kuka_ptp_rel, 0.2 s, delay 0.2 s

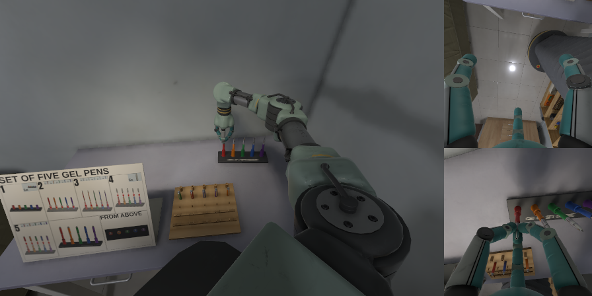R joints 75 55 -78 54 115 -101 -160, 547 -535 123, 0 0 -100, -99 -17 0, 4, tips 0 -11 147, 8 4 146, -8 4 147. L joints 110 58 -82 126 -114 131 -66, 359 268 370, 0 1 -100, 0 -100 -1, 142, tips 0 82 147, 71 -41 147, -71 -41 147. Torso joints 377. Base. Head -45 42. Camera 85 -60 668, 52 -52 -67, -71 -71 0

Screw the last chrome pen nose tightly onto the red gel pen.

R: PTP_REL {A1 -0.14, A2 -0.10, A3 0.12, A4 -0.31, A5 0.06, A6 0.01, A7 -0.74}
R: GRIP(0.0)
R: SET_thumb({thumb_x -1.0, thumb_y 2.3, thumb_z -2.2})
R: SET_index({index_x -1.6, index_y -1.5, index_z -2.1})
R: SET_middle({middle_x 1.7, middle_y 0.1, middle_z -2.2})
L: PTP_REL {A1 -0.01, A2 -0.06, A3 -0.04, A4 -0.08, A5 -0.03, A6 -0.01, A7 -0.02}
